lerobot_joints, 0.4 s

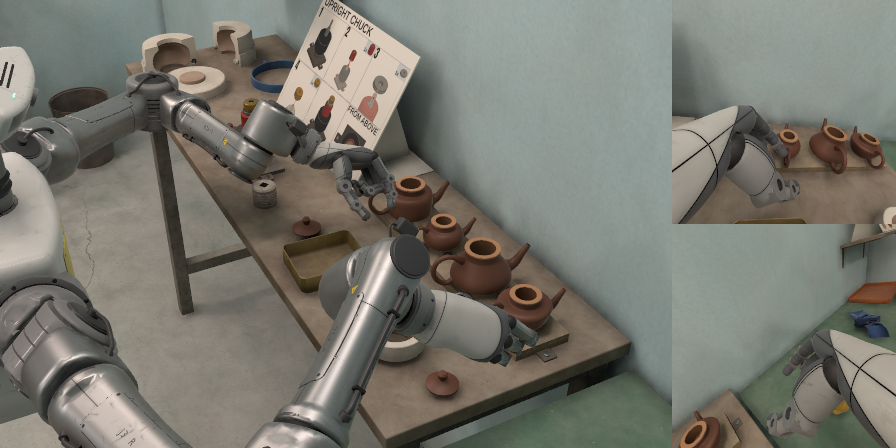R joints 39 93 -18 120 -124 71 -58, 611 -402 1032, 66 35 -67, 48 -88 1, 37, tips 13 14 134, 16 87 136, 7 47 80, -11 43 71. L joints 65 56 -63 125 35 -54 119, 652 26 962, 13 -72 -68, -99 -14 -4, 22, tips 14 -24 134, 16 -77 135, 7 -47 80, -11 -44 71. Torso joints 578. Base. Camera 81 -1075 1766, 34 76 -56, 91 -42 -3
{"right_j1.pos": 39.0, "right_j2.pos": 93.5, "right_j3.pos": -18.3, "right_j4.pos": 119.6, "right_j5.pos": -124.4, "right_j6.pos": 71.3, "right_j7.pos": -58.0, "right_grip.pos": 36, "right_thumb_x.pos": 12.5, "right_thumb_y.pos": 13.5, "right_thumb_z.pos": 133.9, "right_index_x.pos": 15.9, "right_index_y.pos": 87.4, "right_index_z.pos": 135.7, "right_middle_x.pos": 7.0, "right_middle_y.pos": 46.6, "right_middle_z.pos": 79.7, "right_ring_x.pos": -10.6, "right_ring_y.pos": 43.3, "right_ring_z.pos": 71.0, "left_j1.pos": 65.0, "left_j2.pos": 56.1, "left_j3.pos": -62.9, "left_j4.pos": 124.5, "left_j5.pos": 34.9, "left_j6.pos": -54.0, "left_j7.pos": 119.1, "left_grip.pos": 21, "left_thumb_x.pos": 14.2, "left_thumb_y.pos": -24.1, "left_thumb_z.pos": 134.2, "left_index_x.pos": 16.1, "left_index_y.pos": -76.6, "left_index_z.pos": 135.1, "left_middle_x.pos": 6.7, "left_middle_y.pos": -47.4, "left_middle_z.pos": 80.3, "left_ring_x.pos": -10.7, "left_ring_y.pos": -43.7, "left_ring_z.pos": 71.0, "t1.pos": 578.3, "forward.pos": 0.0, "left.pos": 0.0, "turn_left.pos": 0.0}

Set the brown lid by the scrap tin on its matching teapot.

{"right_j1.pos": 39.1, "right_j2.pos": 93.4, "right_j3.pos": -18.3, "right_j4.pos": 119.5, "right_j5.pos": -124.4, "right_j6.pos": 71.5, "right_j7.pos": -58.1, "right_grip.pos": 36, "right_thumb_x.pos": 12.0, "right_thumb_y.pos": 13.2, "right_thumb_z.pos": 133.9, "right_index_x.pos": 15.9, "right_index_y.pos": 87.6, "right_index_z.pos": 135.7, "right_middle_x.pos": 7.0, "right_middle_y.pos": 46.6, "right_middle_z.pos": 79.8, "right_ring_x.pos": -10.6, "right_ring_y.pos": 43.2, "right_ring_z.pos": 70.5, "left_j1.pos": 59.3, "left_j2.pos": 73.6, "left_j3.pos": -62.9, "left_j4.pos": 131.2, "left_j5.pos": 43.0, "left_j6.pos": -39.6, "left_j7.pos": 108.4, "left_grip.pos": 21, "left_thumb_x.pos": 14.1, "left_thumb_y.pos": -24.7, "left_thumb_z.pos": 134.2, "left_index_x.pos": 15.8, "left_index_y.pos": -76.2, "left_index_z.pos": 135.1, "left_middle_x.pos": 6.6, "left_middle_y.pos": -47.5, "left_middle_z.pos": 80.7, "left_ring_x.pos": -10.7, "left_ring_y.pos": -43.9, "left_ring_z.pos": 71.2, "t1.pos": 577.7, "forward.pos": 0.0, "left.pos": 0.0, "turn_left.pos": 0.0}
